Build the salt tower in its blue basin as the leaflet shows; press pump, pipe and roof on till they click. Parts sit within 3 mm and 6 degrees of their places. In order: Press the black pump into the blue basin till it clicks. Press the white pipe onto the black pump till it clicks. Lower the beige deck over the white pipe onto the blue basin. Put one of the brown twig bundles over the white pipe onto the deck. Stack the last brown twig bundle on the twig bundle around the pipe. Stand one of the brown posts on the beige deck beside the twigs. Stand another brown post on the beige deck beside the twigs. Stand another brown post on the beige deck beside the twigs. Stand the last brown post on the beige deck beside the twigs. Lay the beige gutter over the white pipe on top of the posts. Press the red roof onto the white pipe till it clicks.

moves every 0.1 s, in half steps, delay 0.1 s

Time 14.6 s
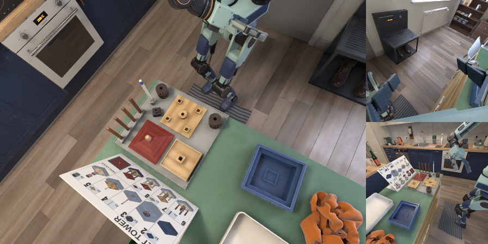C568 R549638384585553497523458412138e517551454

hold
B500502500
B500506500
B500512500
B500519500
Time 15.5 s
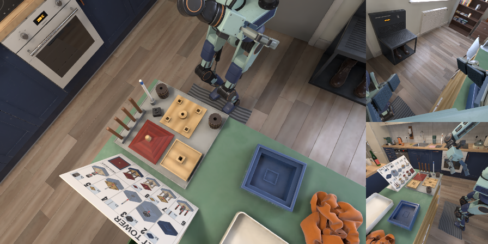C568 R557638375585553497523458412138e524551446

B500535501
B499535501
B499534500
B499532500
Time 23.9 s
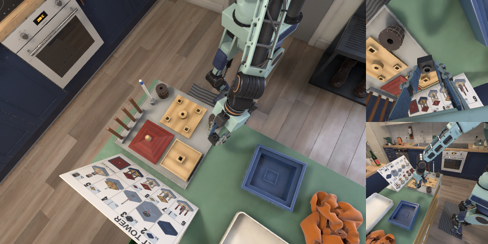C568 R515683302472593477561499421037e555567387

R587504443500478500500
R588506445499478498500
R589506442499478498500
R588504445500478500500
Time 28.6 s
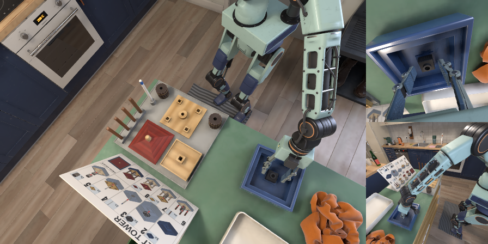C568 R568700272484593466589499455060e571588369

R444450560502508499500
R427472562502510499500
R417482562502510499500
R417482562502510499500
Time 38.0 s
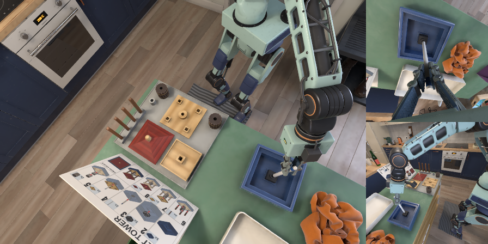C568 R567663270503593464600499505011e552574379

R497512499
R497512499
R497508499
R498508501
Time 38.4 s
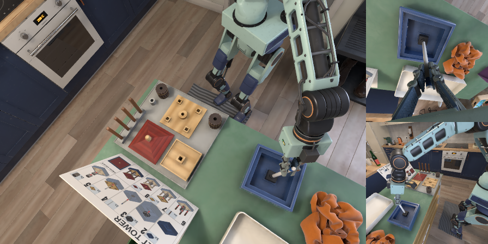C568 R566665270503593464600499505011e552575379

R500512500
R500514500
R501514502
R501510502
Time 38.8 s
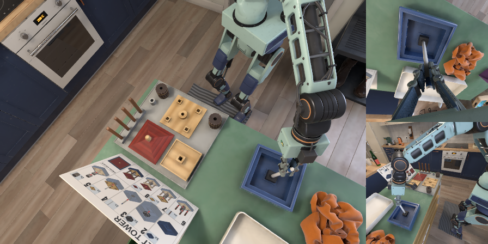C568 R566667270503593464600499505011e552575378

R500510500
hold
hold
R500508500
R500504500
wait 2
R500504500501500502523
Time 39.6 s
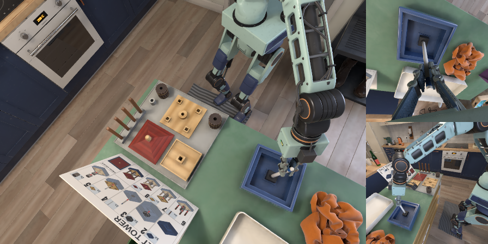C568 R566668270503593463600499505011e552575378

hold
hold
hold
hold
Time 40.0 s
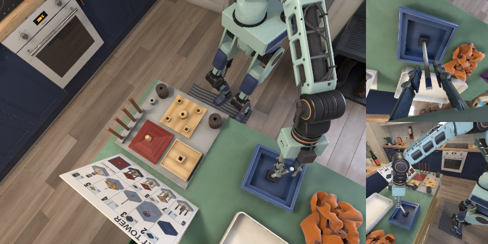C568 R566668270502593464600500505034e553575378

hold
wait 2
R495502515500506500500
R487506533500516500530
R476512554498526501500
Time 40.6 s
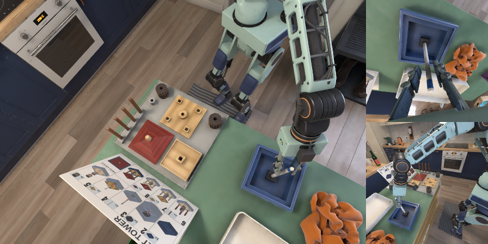C568 R565669272501593464600500502034e553575379

R468516568499532503500
R466518573499534503500
R463518572499536503500
R458518568499536503500
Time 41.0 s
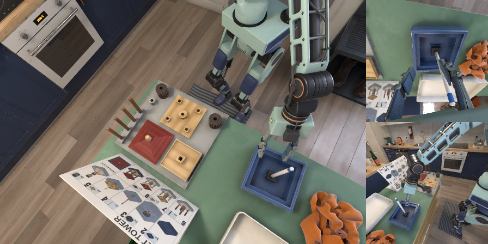C568 R558672286491592463598500478064e557566388

R456518564499536503500
R453518561499534503500
R451518557499534503500
R447516552499536503500
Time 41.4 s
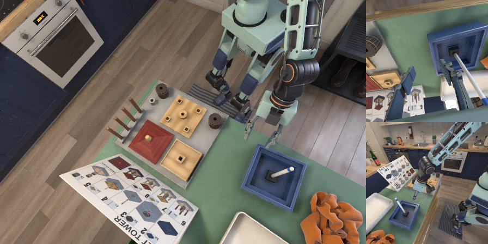C568 R549676300481592465588501453064e561561395

R445518551501536504500
R443518546501536504500e520500503
R439518543499536503500
R439518541499534503500
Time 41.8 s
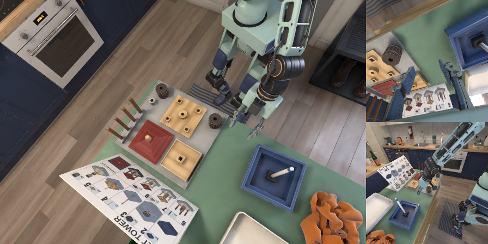C568 R536680310471591471573502431064e564560398

R434518540499536503500
R433518537500536504500
R430518535500536504500
R430518535497536503500
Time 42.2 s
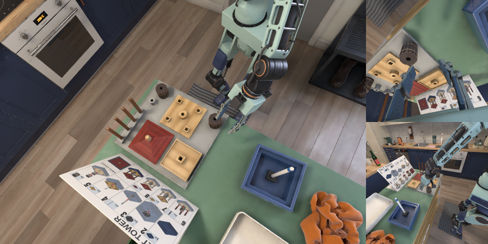C568 R522684319462590479552502414064e566561396

R432518535497536503500
R432518535499536503500
R430518535499536503500
R430518535499534503500
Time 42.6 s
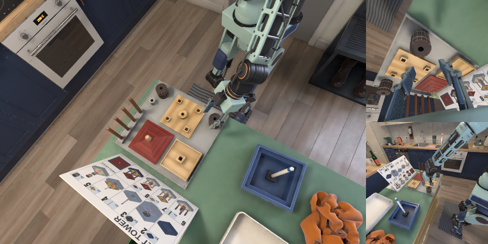C568 R507688326457589489527501404064e565564391

R432518535497534503500
R432518535497536503500
R434516534499534503500
R444514528499528503500
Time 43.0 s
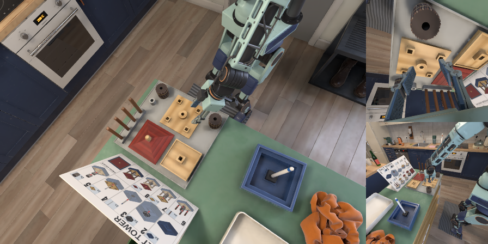C568 R492692334454589499501499400064e562569385

R457512523499524503500
R472508515499516503500
R480504510499510503500
hold
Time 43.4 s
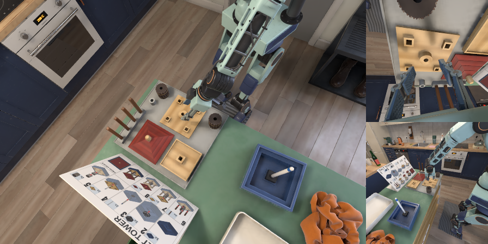C568 R483695338453588506485499401064e559572381

hold
R500500500500500500500
hold
R500502500
R496514500
R492530501
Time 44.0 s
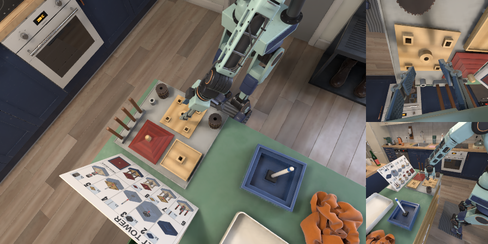C568 R482695338453588506484499401064e558573380

R489538500
R490540502
R492532501499502498500
R494522502
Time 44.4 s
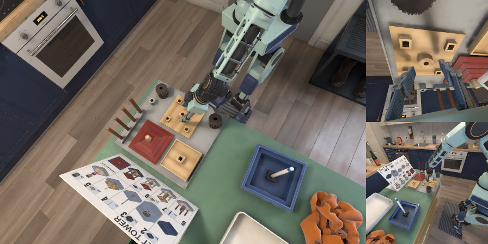C568 R480702338453588507484499401064e557578376

R496514501
R498510501
hold
hold
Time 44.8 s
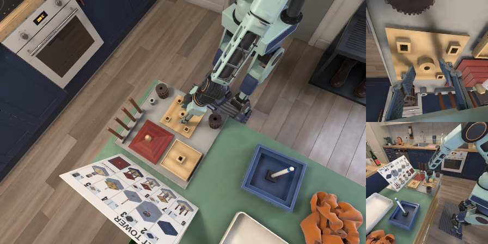C568 R479706339454588507483499402064e555580374

R500500500500500500460
R500500500500500500460
R500500500500500500460
R500500500500500500460
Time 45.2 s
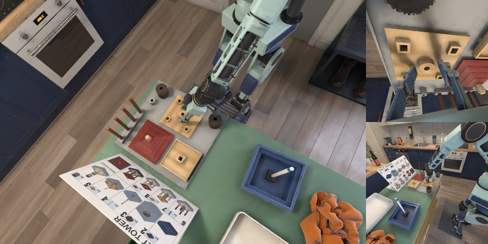C568 R479706339454588507483499402050e555580374

R500500500500500500463
hold
hold
hold
R500480500
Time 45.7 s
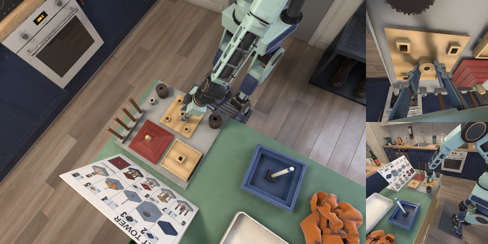C568 R479706339454588507483499402037e555580374

R501456497500498500500
R508430482500492500500
R514416465500486500500
R521412449500480500500
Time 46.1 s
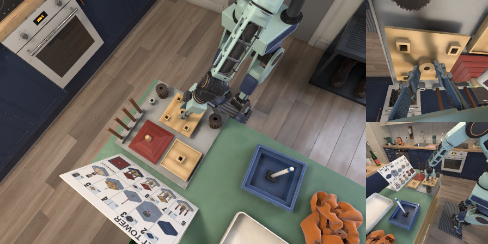C568 R480698337453588505485498401037e556575379

R525416441501476502500
R526422441501476502500
R528420440500474500500
R533422440500472500500
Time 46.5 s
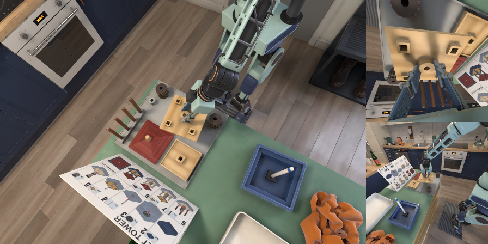C568 R485679326453588498502499400037e558567387

R536424439500472500500
R545428438500470500500
R548432441500468500500
R553436443498466501500
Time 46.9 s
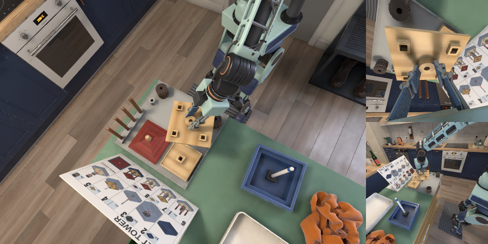C568 R493663313454588488523499403037e558563393

R558444445500464500500
R563452448500464500500
R566458449500466500500
R570464454499466498500
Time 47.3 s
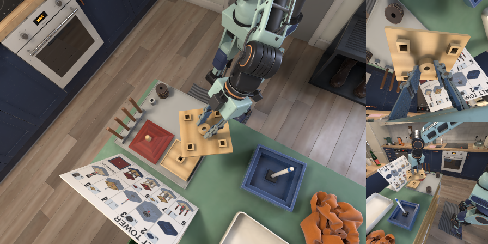C568 R506650301458588477548499412037e559560397

R570470458499464498500
R573474461497464499500
R574478463498464501500
R577478462500464500500
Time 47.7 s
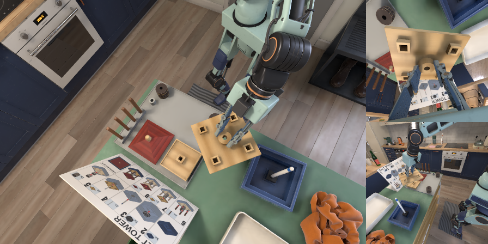C568 R521643292466588466569499428037e559559399

R576480462500466500500
R574482465500466500500
R574482465499464498500
R574480465499464498500
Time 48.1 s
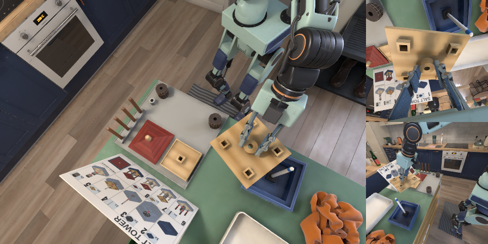C568 R538639284476588458586500449037e560559399

R574480465499466498500
R576480464500464500500
R576484464500464500500
R567508468500470500500
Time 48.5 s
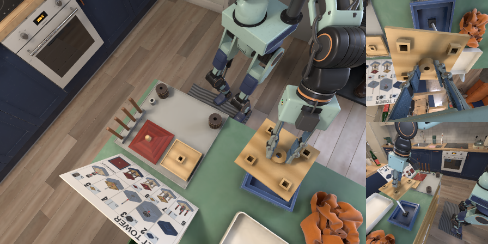C568 R555634276488588454596499474037e560561396

R554532473497474499500
R532542483497484499500
R511538496
R503528501
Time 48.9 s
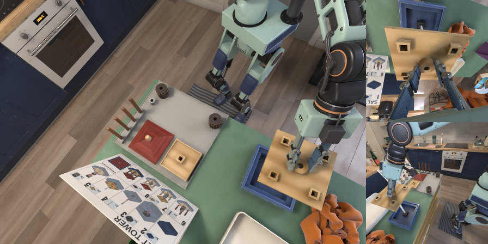C568 R566639271496588452600499492037e560564391

R499520503
R498508501
hold
hold
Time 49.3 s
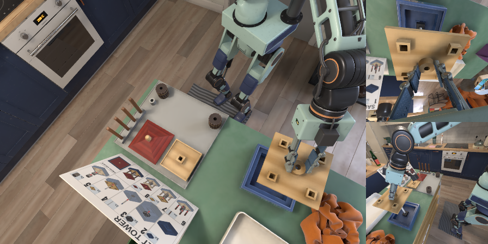C568 R567644271497587452600499492037e560565390

hold
R501502502
R501506502
R499510503
R499510503
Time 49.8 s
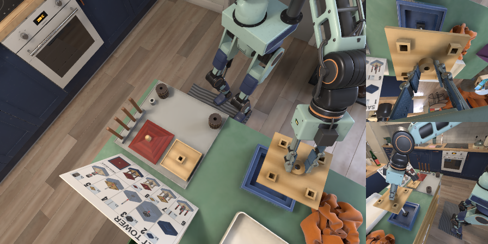C568 R567645271497587452600499492037e560565390

R500510500
R500510500
R500510500
R500506500
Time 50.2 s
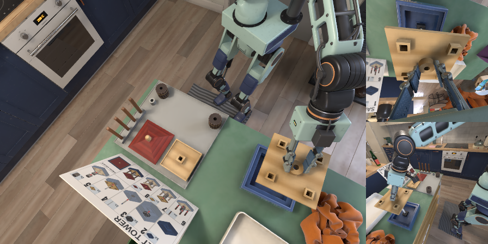C568 R566647271497587452600499492037e560565390

hold
hold
R501520502
R499540503
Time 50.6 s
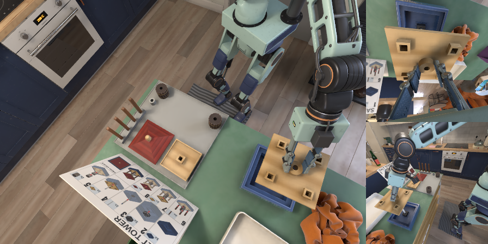C568 R566648271497587452600499492037e560565390

R498554501
R500560500
R500562500
R501562502
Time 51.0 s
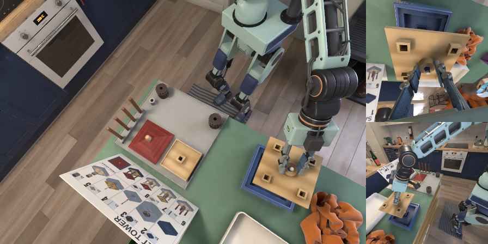C568 R566659271497587452600499492037e561567387

R501562502
R501562502
R502564499500498500500
R502564499
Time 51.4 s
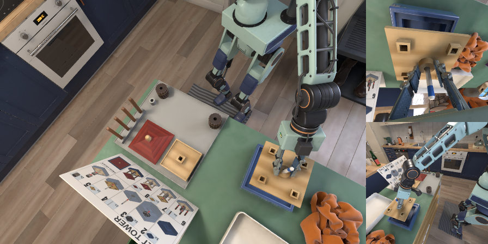C568 R566673271497587452600499492037e561571383

R500562500
R501560502
R501550502
R500536500
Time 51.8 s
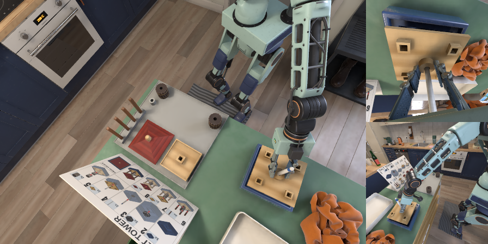C568 R567687271497587452600499492037e562576377

R498522501
R500514500
R500514500
R500514500
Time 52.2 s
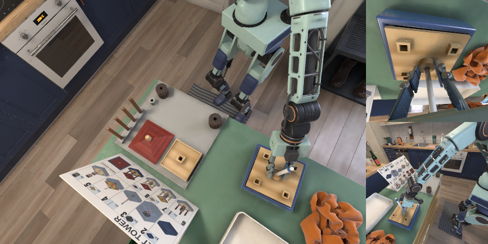C568 R566693271497587452600499492037e563579375

R500510500
R501506502
hold
hold
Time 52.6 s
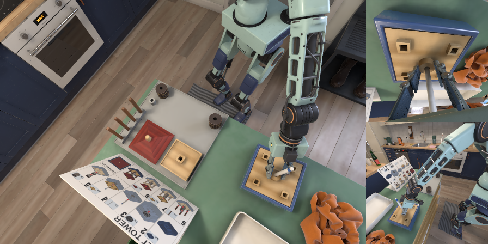C568 R567695271497587452600499492037e563580374

R500502500500500500523
hold
hold
hold
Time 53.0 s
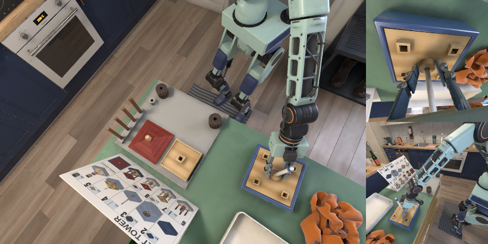C568 R567696271497587452600499492052e563580374

hold
hold
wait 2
R500482511
R500460522500500500522
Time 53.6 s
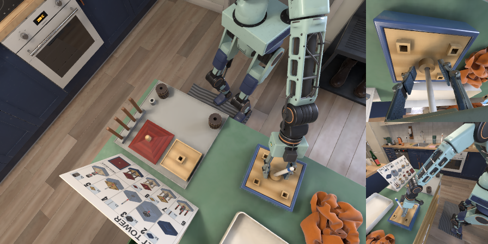C568 R567695271497587452600499492060e563580374

R497436537
R489426554
R468434568
R447454574
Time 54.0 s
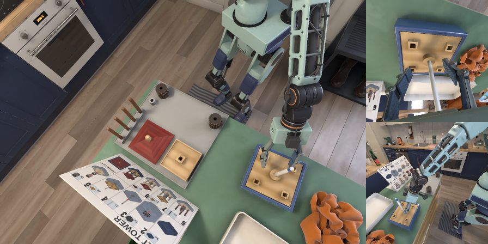C568 R565682280497587451600499493082e562570383

R432480573
R422498571
R418510570504502500500
R417512568
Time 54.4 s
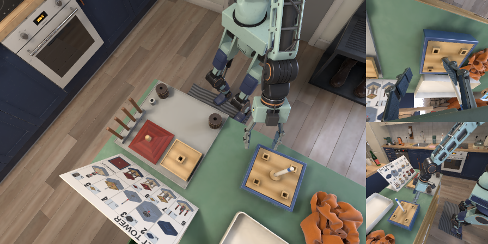C568 R549678296497587451600499492082e554561396

R417510568
R415510569
R418510566
R418512566
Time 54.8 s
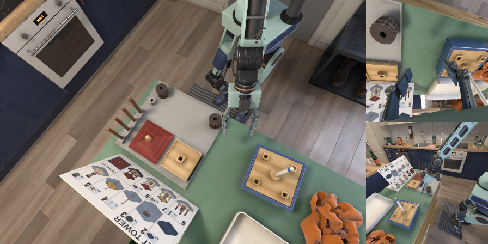C568 R531680310496588452600500492082e543557405

R417512568502500499500
R416512571
R417510568502502499500
R416510567
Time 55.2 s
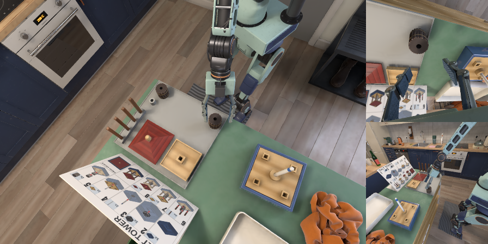C568 R513683325496588453600500491082e531556415

R418510566
R415512569
R417512568502500499500
R417512568
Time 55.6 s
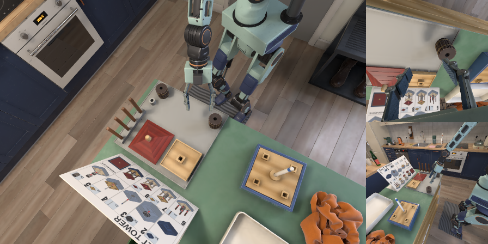C568 R495685340495588453600500491082e519558427

R418510566503502501500
R417510568
R418510566
R417510568
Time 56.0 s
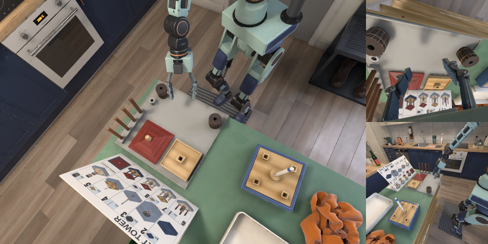C568 R476687354495589454600501490082e510561439

R419510568
R422510564502502499500
R434510556
R447508542
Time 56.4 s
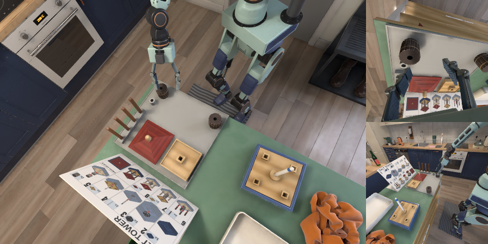C568 R459689369495589455599500490082e502567451

R464504529
R476502520
R489502511
hold
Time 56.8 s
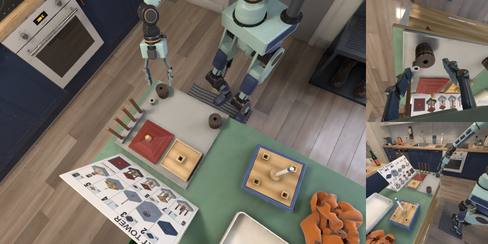C568 R452690374495589455599500489082e499570455

R500500500
hold
R499502498
R499516496
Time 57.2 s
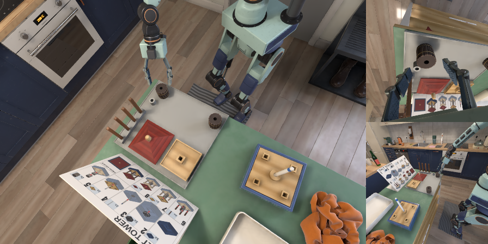C568 R452690375495589455599501489082e499570456

R499532492
R500542489
R500542489
R499534492501500502500
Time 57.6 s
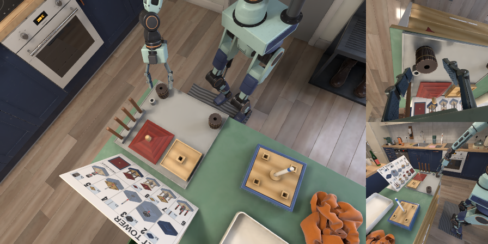C568 R451697373495589455599500489082e495573454

R500524494
R500514496
R501510497
hold
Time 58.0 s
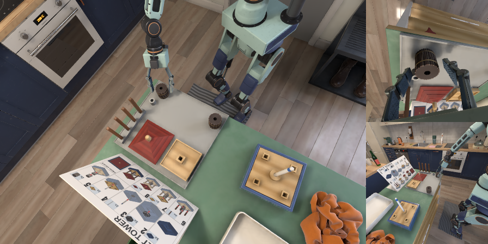C568 R451702372494589456599501489082e492576451

R500502500
hold
R500500500500500500460
R500500500500500500460
R500500500500500500460
